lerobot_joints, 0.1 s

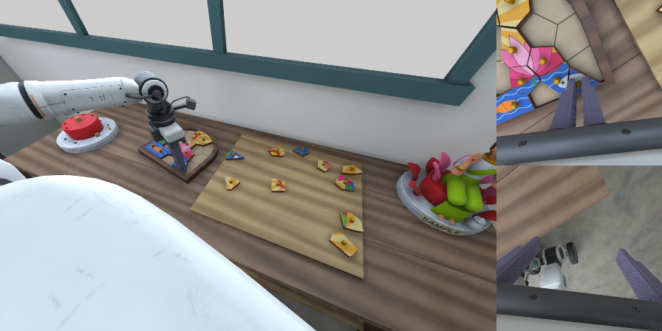R joints -3 106 14 126 -71 89 -116, 320 -366 184, 0 0 -100, -42 -91 0, 128. L joints 82 91 -91 107 -93 81 2, 353 489 44, 0 0 -100, -25 -97 0, 10. Torso joints 328. Base. Head 36 47. Camera 135 46 496, 55 40 -73, 58 -81 0
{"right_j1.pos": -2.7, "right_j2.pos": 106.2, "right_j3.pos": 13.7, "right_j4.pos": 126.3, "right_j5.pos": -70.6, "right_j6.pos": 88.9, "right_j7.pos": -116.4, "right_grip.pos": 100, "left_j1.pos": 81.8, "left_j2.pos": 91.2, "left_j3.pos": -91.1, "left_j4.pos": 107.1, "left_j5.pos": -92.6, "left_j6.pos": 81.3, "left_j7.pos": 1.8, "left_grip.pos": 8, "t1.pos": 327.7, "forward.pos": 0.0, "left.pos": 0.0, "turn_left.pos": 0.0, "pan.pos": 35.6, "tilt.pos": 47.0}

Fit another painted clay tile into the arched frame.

{"right_j1.pos": -2.7, "right_j2.pos": 106.2, "right_j3.pos": 13.7, "right_j4.pos": 126.3, "right_j5.pos": -70.6, "right_j6.pos": 88.9, "right_j7.pos": -116.4, "right_grip.pos": 100, "left_j1.pos": 81.4, "left_j2.pos": 91.2, "left_j3.pos": -91.4, "left_j4.pos": 107.0, "left_j5.pos": -92.8, "left_j6.pos": 80.5, "left_j7.pos": 1.7, "left_grip.pos": 5, "t1.pos": 327.7, "forward.pos": -0.1, "left.pos": 0.0, "turn_left.pos": 0.0, "pan.pos": 35.5, "tilt.pos": 47.0}
